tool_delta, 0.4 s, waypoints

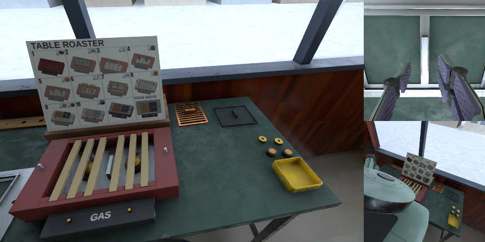R -650 394 168, -1 100 1, -99 0 -16, 40. Base. Camera 477, 0 65 76, 100 0 0

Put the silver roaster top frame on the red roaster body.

R502502550 B500500500
